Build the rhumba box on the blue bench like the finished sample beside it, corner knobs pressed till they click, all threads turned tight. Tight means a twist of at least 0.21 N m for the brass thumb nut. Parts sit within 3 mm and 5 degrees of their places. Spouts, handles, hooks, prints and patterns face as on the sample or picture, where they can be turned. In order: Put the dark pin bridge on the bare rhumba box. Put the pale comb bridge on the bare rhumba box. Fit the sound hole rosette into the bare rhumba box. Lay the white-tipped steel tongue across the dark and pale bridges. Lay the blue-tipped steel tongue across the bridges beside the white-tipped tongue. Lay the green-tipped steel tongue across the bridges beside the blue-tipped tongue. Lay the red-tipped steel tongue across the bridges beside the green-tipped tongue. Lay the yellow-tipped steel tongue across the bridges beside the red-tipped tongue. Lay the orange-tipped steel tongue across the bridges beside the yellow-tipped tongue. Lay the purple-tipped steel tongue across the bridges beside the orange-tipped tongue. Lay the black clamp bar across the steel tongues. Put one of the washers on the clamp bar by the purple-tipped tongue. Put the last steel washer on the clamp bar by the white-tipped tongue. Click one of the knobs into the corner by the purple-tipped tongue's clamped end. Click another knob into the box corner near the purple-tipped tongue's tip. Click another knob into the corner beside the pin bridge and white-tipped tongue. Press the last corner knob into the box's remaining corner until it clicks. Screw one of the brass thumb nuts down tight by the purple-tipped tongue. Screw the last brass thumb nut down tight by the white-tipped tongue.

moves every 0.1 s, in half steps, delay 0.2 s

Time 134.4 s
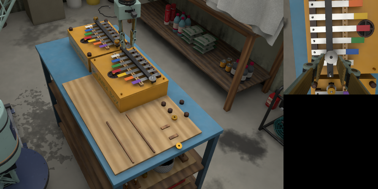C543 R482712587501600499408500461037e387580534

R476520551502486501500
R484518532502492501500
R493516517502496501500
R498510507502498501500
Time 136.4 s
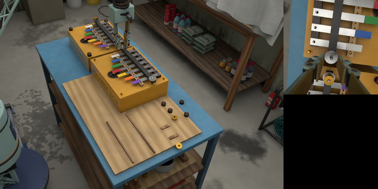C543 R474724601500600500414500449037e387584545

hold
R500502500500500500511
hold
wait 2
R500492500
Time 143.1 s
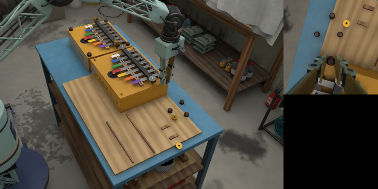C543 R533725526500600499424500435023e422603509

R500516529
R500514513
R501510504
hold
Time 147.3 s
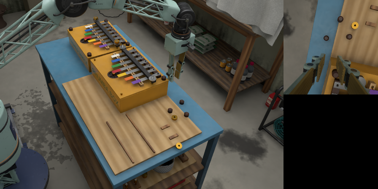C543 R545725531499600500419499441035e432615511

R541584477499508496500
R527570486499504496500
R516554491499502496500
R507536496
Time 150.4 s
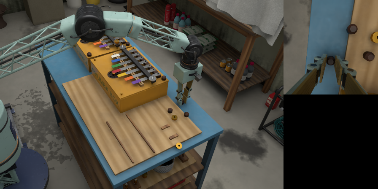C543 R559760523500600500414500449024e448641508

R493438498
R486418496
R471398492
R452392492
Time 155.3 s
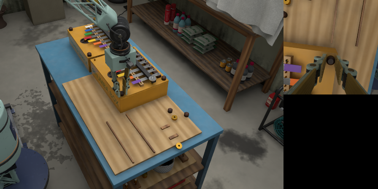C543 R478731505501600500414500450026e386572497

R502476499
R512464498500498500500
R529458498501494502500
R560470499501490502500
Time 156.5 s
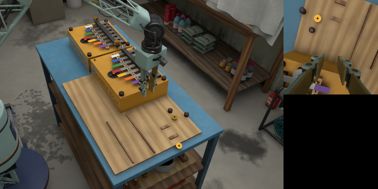C543 R513728504498600500425498434040e410589497

R584556496500488494500
R568552496500490494500
R552550499500492494500
R532540501
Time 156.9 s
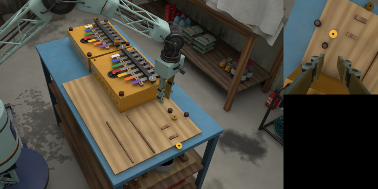C543 R533739504498600500433498426040e427607497

R516528499
R506518500499498496500
hold
hold
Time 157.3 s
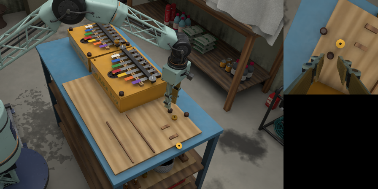C543 R541747503499600500436499423040e434615497

hold
hold
R502512499
R502524499
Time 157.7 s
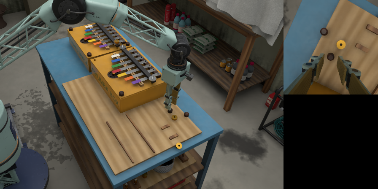C543 R541748503500600500436500423040e433615497

R502538499
R500540500
R499536498
R499526498
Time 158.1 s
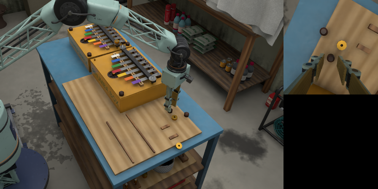C543 R541752503500600500436500423040e435617497

R500512500
R501504502500500500476
hold
hold
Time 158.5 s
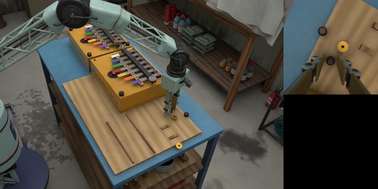C543 R541757503500600500436500423040e436619497

hold
hold
hold
hold
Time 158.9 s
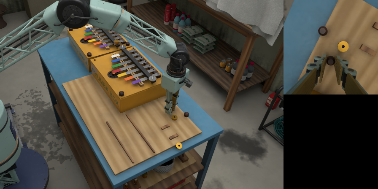C543 R541758503500600500436500423024e436619497

hold
R500498500
R500484500
R498466501
R499438502
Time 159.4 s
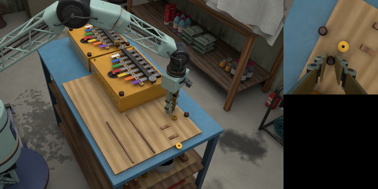C543 R541757503500600500436500423024e436619497

R496418507500502500500
R488398524501504502500
R481390541501506502500
R471398563501508502500
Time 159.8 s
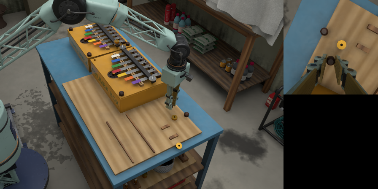C543 R541746504500600500436500423024e433614497

R463410578501510502500
R457424592499512502500
R453434600499514502500
R451448607501516502500
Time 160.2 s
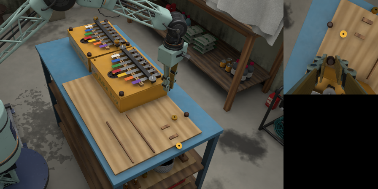C543 R535725516501600500432501427024e423603503

R447458610502516501500
R448468612503516503500
R446472614503516503500
R446482614501516504500
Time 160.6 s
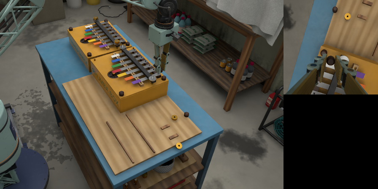C543 R525714537501600499424500435024e414595514

R445488615501516502500
R445496617502516501500
R445502617502516501500
R445510617502516501500
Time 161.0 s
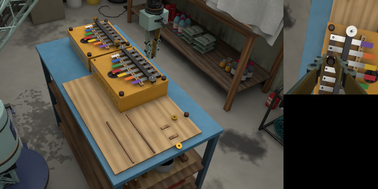C543 R516709557501600499418500443024e406591525

R445516617502516501500
R446524612502516501500
R451532607502514501500
R457540592504512501500
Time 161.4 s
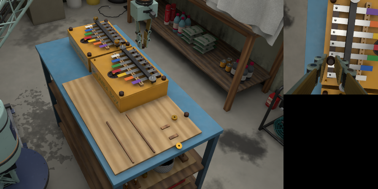C543 R504710581501600499412500453024e401591537

R464544575504510501500
R476546551504508501500
R485546534
R494536516502502501500
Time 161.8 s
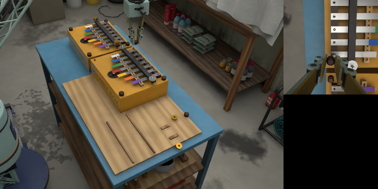C543 R494718604500600499407500463024e398593547

R498524507
hold
R500504500
hold
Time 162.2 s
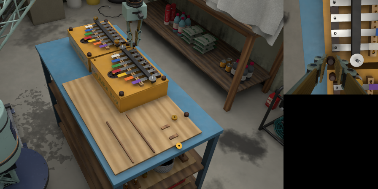C543 R492726608500600500406500465024e400596551

R500500500
hold
R500504500
R500510500
R500512500
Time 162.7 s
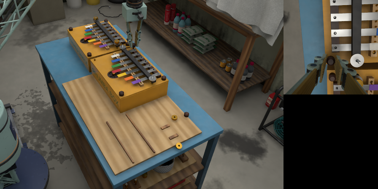C543 R491726608500600500406500465024e399596550

R499512498
R499514498
R500518500
R501524502
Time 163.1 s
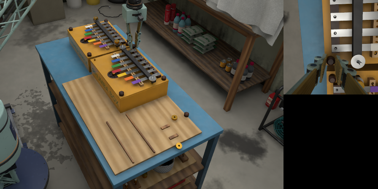C543 R491729608500600500406500465024e400596551

R501522502
R501528502
R501534502
R501536502
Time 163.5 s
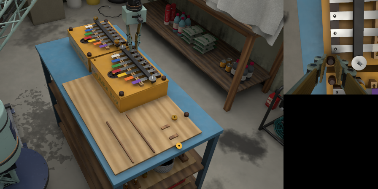C543 R491731608500600500406500465024e401597551

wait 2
R501526502
R501514502
R501506502
R501498502
R501496502
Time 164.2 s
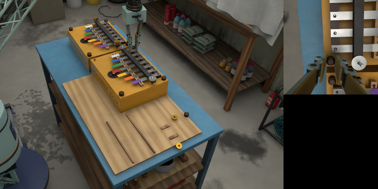C543 R491731608500600500406500465024e401597551

hold
hold
R501496502500500500510
hold
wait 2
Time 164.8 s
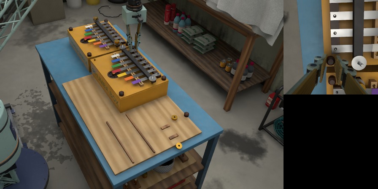C543 R491731608500600500406500465024e400597551

R500492500
R500476500
R501462498
R504458493
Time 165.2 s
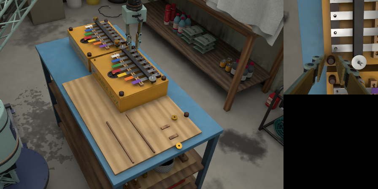C543 R491730608500600500406500465034e400597551

R515462479500498500500
R527468457500496500500
R544476430500494500500
R558480409500492500500
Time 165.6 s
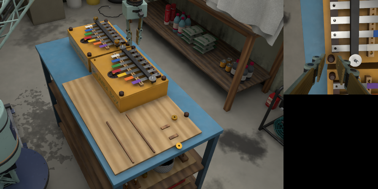C543 R492722607500600500406500465034e399594549

R565486397500492500500
R568490392500492500500
R568494392500490500505
R570498391498490501500
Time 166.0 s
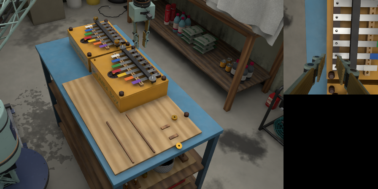C543 R503717590500600500408500460034e403594540

R570502391498490499500
R568506392498490499500
R567506390498492499500
R570510391497492497500
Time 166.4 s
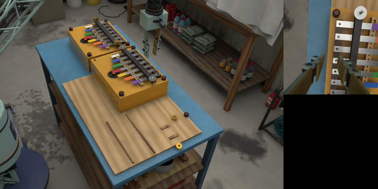C543 R517716568499600501412500453039e412597529

R568514394497490497500
R567518394498490499500
R568522394499490498500
R568526394499492496500
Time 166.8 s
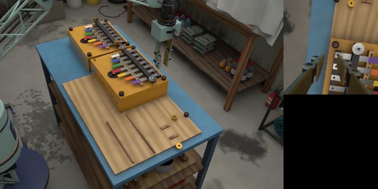C543 R531718545499600501415500447039e421603518

R567530394497492497500
R567538396497492497500
R566546399498490499500
R561554404499492496500
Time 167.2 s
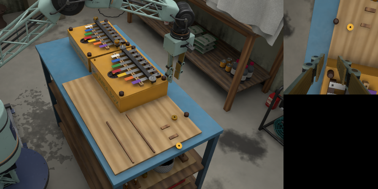C543 R545723523499600501419500442039e431614507

R553564419499492496500
R541566435
R530564455497496497500
R519560473
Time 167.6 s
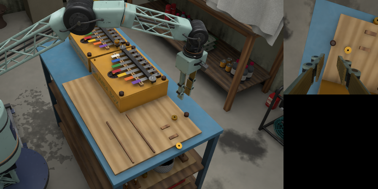C543 R557733504499600501422500437039e442628497

R511548488
R503532497
R500518500499500498500
hold
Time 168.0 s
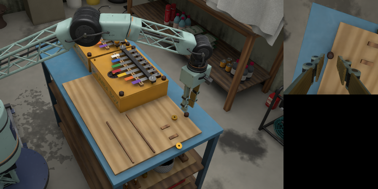C543 R562745497499600500424500435039e447637493

hold
hold
hold
hold
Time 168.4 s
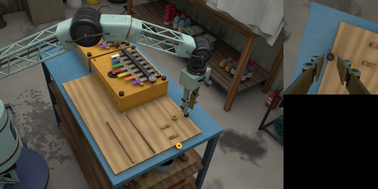C543 R562748497500600500424500435039e447637493

R501512502
R501526502
R502538501
R502540499
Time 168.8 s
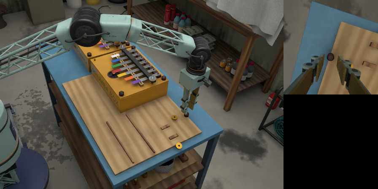C543 R562749497500600500424500435039e447637493

R500534500
R500526500
R500512500
R500504500500500500477
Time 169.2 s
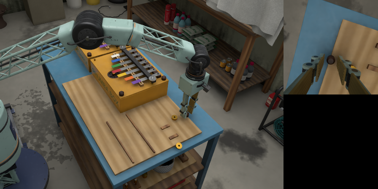C543 R562757497500600500424500435039e448640493

hold
hold
hold
hold
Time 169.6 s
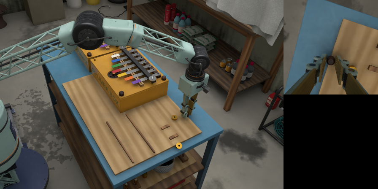C543 R562757497500600500424500435024e449641493

hold
R500498500
R500484500500500500490
R500466500
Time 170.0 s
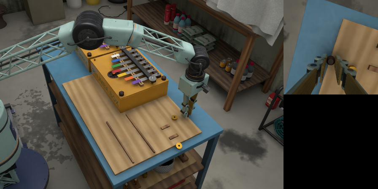C543 R562757497500600500424500435024e449641493

R498436501
R495416504
R481394512
R463390524
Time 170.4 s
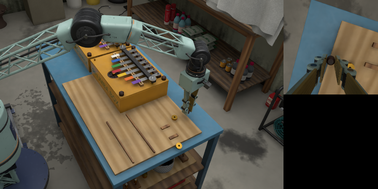C543 R562749497500600500424500435023e447638493

R441396539
R421410549
R408428557
R400442563
